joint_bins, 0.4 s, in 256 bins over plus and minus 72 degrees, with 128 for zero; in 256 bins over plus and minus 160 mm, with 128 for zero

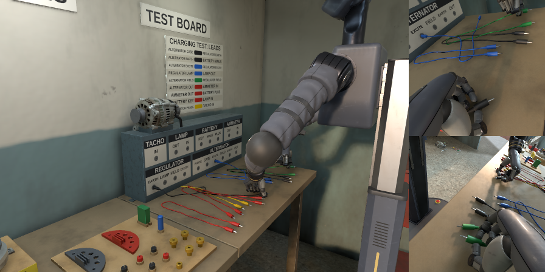R joints 35 59 -73 94 105 -60 -74, 327 -248 25, -27 -2 -96, -7 100 0, 1, tips 18 35 106, 19 57 107, 7 45 63, -10 42 56, -22 41 51. L joints 22 52 -75 110 41 -27 25, 320 103 0, -22 -24 -94, -75 67 1, 8, tips 17 -30 107, 18 -63 108, 7 -44 74, -10 -40 67, -21 -39 59. Torso joints 811. Base. Camera -129 1115 496, 59 -78 -21, -80 -60 0

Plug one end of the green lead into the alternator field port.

128 128 128 128 128 128 128 0 128 128 128 128 128 128 128 128 128 128 128 128 128 128 128 127 127 128 127 127 129 128 21 128 128 128 128 128 128 128 128 128 128 128 128 128 128 128 128 128 128 128
